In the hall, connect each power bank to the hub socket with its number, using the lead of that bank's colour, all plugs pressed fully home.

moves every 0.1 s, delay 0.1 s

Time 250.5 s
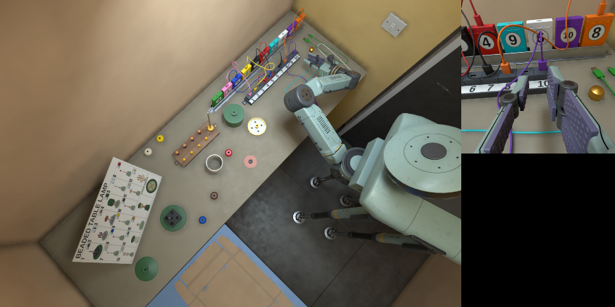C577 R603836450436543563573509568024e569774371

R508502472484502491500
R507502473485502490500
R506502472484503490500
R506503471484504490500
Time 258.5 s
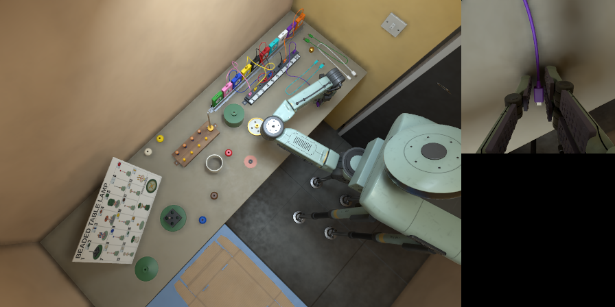C577 R616855405500600500599500517017e546799349

R501501497
R501501496
R500502497
R500502499
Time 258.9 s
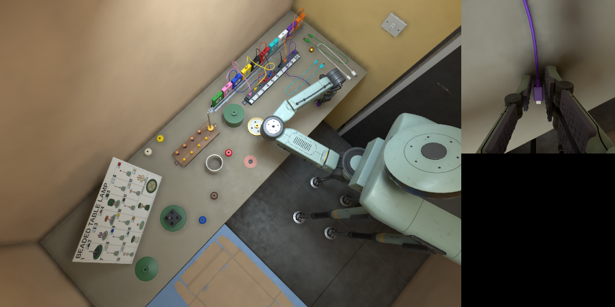C577 R617855405500600500599500517017e546799348

hold
R500502499500500500492
R500502499500500500492
R500502499500500500492
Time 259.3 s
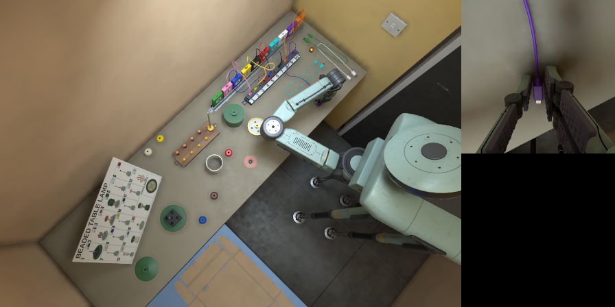C577 R617855405500600500599500517016e546799348

R500502500500500500486
hold
hold
hold
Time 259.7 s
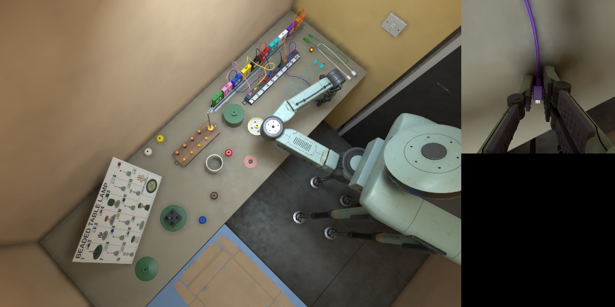C577 R617855404500600500599500517012e546799348

hold
hold
hold
R500493500e500492499
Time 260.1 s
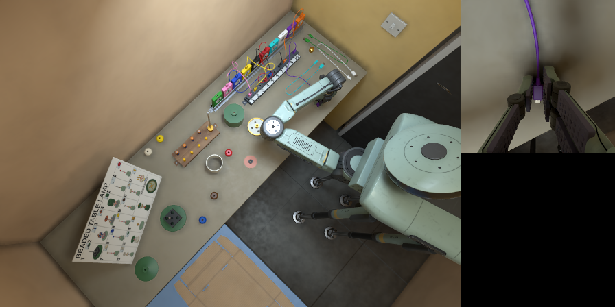C577 R617855404500600500599500517012e546799348

R500483500
R500472500
R499467501500500501500
R497464509505497505500
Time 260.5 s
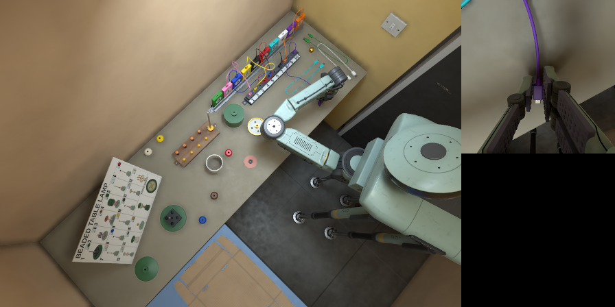C577 R617848404500600500599500517012e546795348

R496462518510494509500e510467507
R495463521512493512500e513462508
R495463523512494512500e513465507
R495464525513494511500e515468507
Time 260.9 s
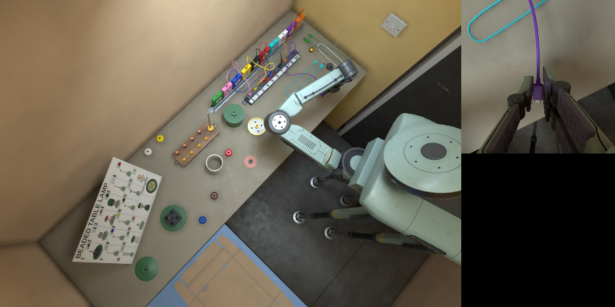C577 R615829412485598514596511526012e551778352

R496467527514493511500e516472508
R496470531514494511500e518474509
R497473534514494510500
R498475537515494510500
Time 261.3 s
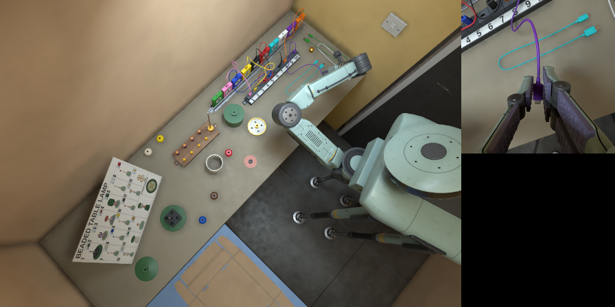C577 R613815425468590531591519538012e559767356

R499478539515495510500
R500482540515495510500e518500522
R500484541516495509500e518505523
R500488543516495509500
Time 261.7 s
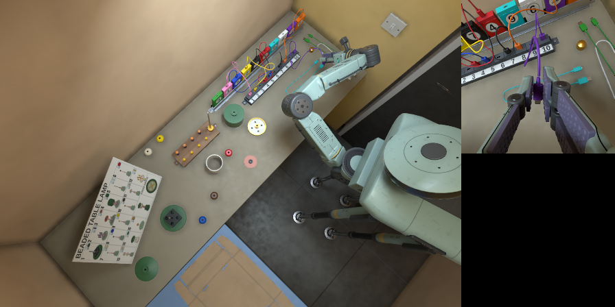C577 R612807440454577544584522549012e566764362

R499489544516496509500
R499492544517497509500
R498498544517497509500e516516522
R496506542517497509500e514523523
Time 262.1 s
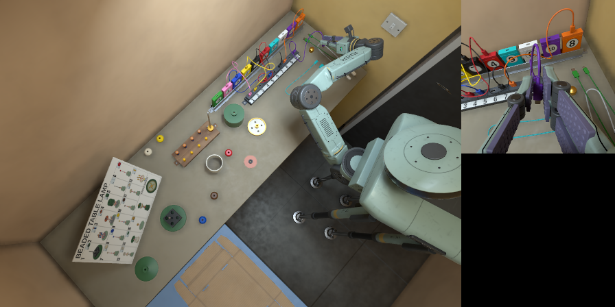C577 R612801461440555558577519561012e577767373

R494513541517497508500
R492518538517498508500
R490523535517499508500
R485525533517499508500
